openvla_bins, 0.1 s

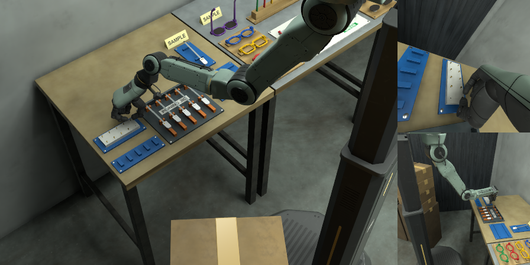R -250 -48 1797, 5 66 75, -99 15 -6, 2, tips 22 41 128, 24 72 131, 8 52 89, -13 48 79. Base. Camera 1324, -5 -66 -75

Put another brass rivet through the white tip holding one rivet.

129 128 129 128 128 128 5 128 128 128 128 128 128 128 128 128 128 128 128 128 128 128
